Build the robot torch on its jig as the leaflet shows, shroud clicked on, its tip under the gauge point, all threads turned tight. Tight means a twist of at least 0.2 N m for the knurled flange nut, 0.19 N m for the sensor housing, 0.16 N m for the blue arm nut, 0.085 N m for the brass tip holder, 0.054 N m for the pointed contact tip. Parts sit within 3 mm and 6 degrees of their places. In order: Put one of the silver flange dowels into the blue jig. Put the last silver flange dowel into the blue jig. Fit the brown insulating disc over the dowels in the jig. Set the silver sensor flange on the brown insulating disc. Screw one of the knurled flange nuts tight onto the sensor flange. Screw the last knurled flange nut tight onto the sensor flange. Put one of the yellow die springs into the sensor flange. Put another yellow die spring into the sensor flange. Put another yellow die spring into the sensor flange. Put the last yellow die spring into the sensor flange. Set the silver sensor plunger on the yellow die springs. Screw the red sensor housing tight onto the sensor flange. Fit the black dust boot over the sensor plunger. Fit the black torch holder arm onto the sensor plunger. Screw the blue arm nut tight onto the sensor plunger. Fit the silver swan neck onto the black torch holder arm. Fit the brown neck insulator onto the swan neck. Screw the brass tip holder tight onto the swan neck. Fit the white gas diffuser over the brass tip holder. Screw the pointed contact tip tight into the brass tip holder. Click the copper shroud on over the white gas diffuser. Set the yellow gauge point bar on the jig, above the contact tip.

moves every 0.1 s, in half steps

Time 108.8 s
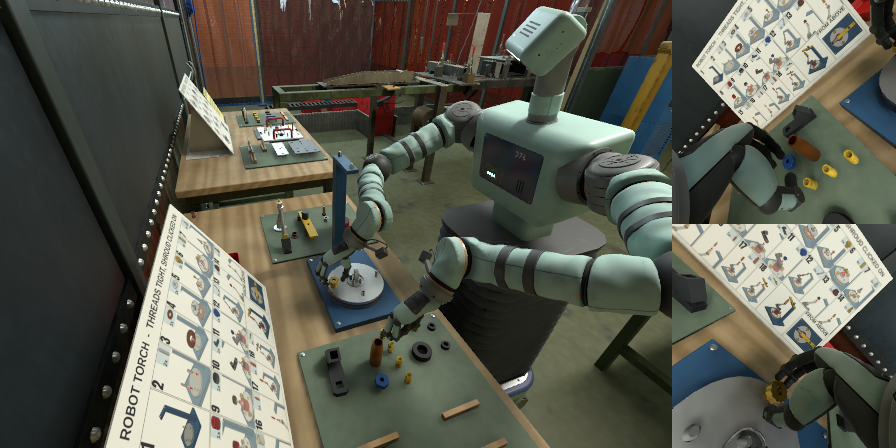C533 R502640401500600500402500480032t511517604i521561605m505561605e535595480 L537633353500600500587500550012t514478590i514444591m505463562e609562318

R502496504498440499500
R500494503498478499500
hold
hold
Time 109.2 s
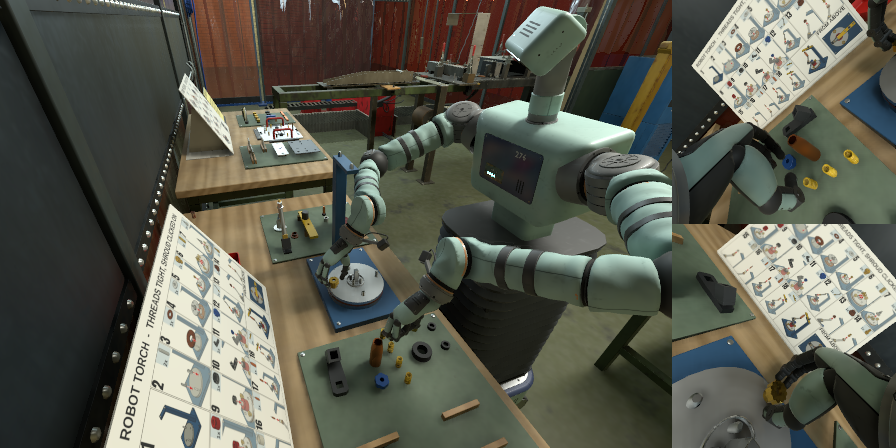C533 R502640401500600500411500454031t512517604i520561605m505561605e533594486 L537634353500600500587500550012t514478590i514444591m505463562e609562318

R502498501499502502500t501502500i500498500m500497500
R500498503500504500500t501504500i500496500m500495500
R502496504500506500500i500496500
Rt500504500i500496500m500495500
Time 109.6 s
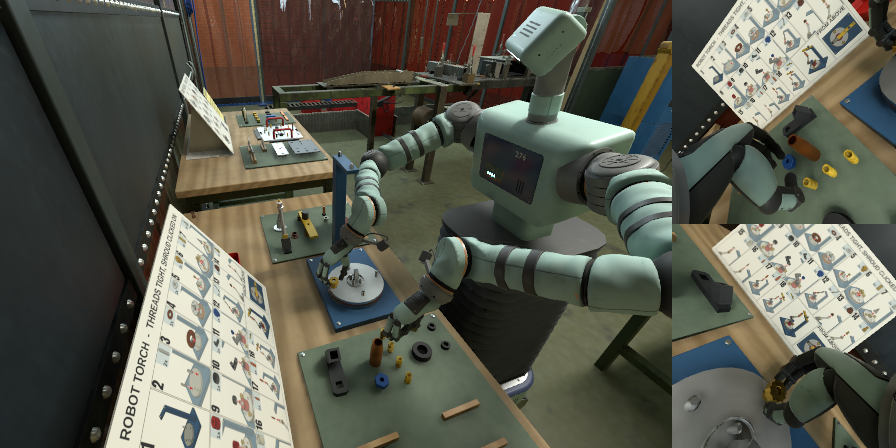C533 R502640401500600500410500457024t513520604i520558605m505557605e533594486 L537633353500600500587500550012t514478590i514444591m505463562e609562318

R503496500500504500500i500496500m500495500
R502498501500508500500t500503501i500501500m500499500
R503498503500528500500t500503501m500501500
R503496503500548500500t500504500e510502462
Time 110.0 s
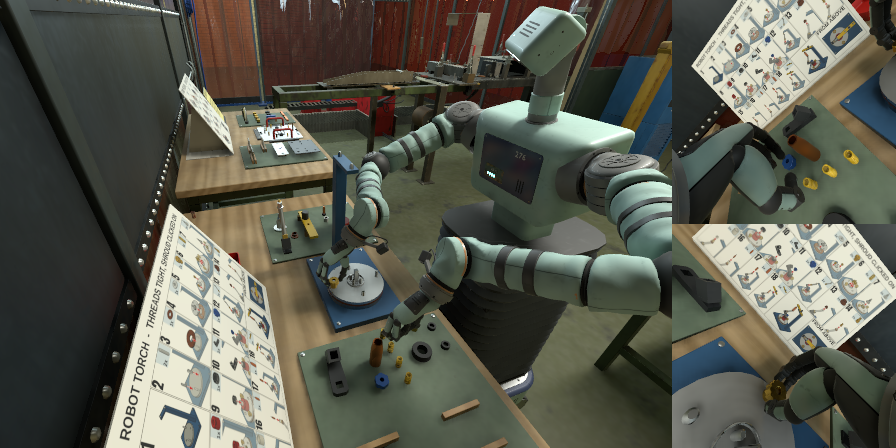C533 R502640401500600500404500472022t512523605i520558605m505557606e534595483 L537633353500600500587500550012t514478590i514444591m505463562e609562318

R503496503500556500500t500501500i500499500m500498500
R502496501500558500500t501511497i499493499m500492498
R502498501500558500500t503522492i498488497m499487495
R502498501502558501500t504530486i498485495m499484492
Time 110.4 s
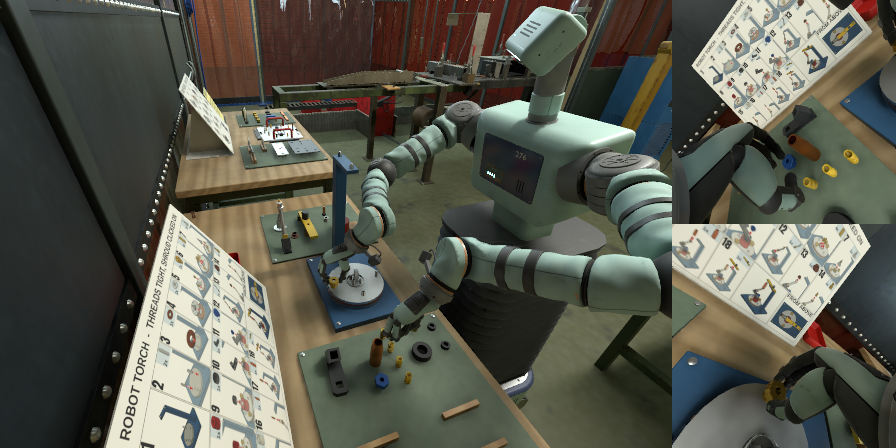C533 R502640401501600499400501510018t511525604i520556605m505554605e538596473 L537634353500600500587500550012t514478590i514444591m505463562e609562318

R503496503502558501500m499486493
R503496503502556501500t507529487i498485495m500487494e523490444
R502496501502534501500
Rt510527488m500486494
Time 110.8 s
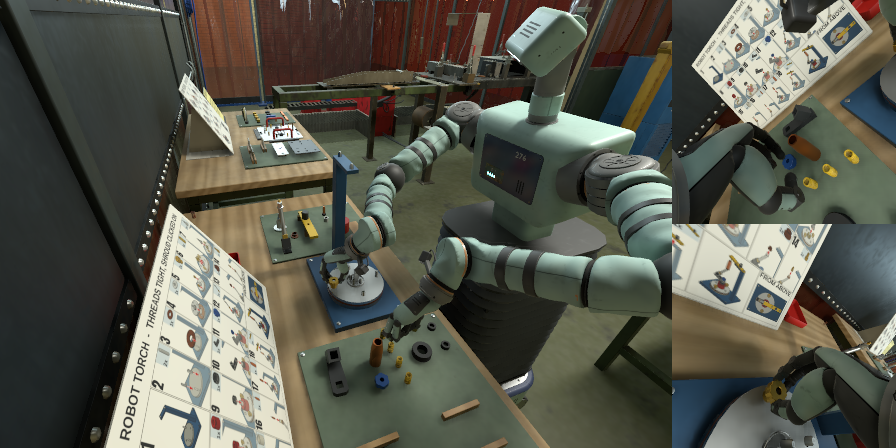C533 R502640401500600500411500545014t507527603i521554605m505553605e542595463 L537634353500600500587500550012t514478590i514444591m505463562e609562318

hold
Rt512528487
hold
hold
Rt513528487
R502494501
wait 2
Rt508515495i498493498m499492497
R502494501500496500500t499500500i500499500m500499500
